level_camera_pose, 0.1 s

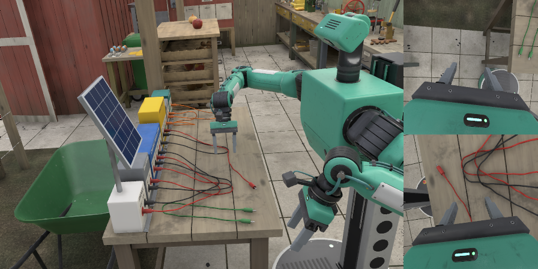R 46 672 1222, 0 91 -42, -100 0 1, 66. L 178 577 615, -42 91 5, 13 0 99, 66. Base. Camera 1610, -3 44 90, 100 8 0
R512668555500591458400500501066 L544644404458591505513500599066 B500500500

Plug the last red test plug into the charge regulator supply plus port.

R517668548506591459401500485066
